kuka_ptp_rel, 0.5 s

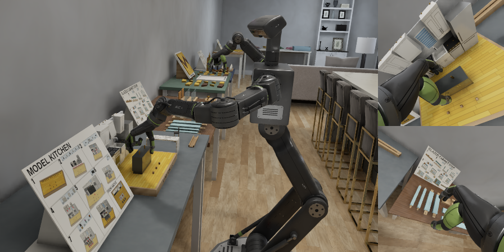R joints 114 106 -71 116 90 -95 18, 301 -498 318, 1 -1 -100, 98 -17 1, 67, tips 15 5 125, 24 88 126, 6 88 125, -10 40 66, -22 39 59. L joints 75 64 -83 103 56 -58 47, 533 313 77, -1 1 -100, -100 2 1, 72, tips 15 -3 124, 23 -90 125, 6 -91 125, -10 -40 66, -22 -39 59. Torso joints 451. Base. Camera 131 1687 598, 14 -95 -28, -99 -16 4

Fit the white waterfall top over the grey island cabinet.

R: GRIP(67.9)
L: PTP_REL {A1 3.73, A2 -1.55, A3 2.73, A4 1.75, A5 9.35, A6 -1.59, A7 -13.40}
L: GRIP(73.4)
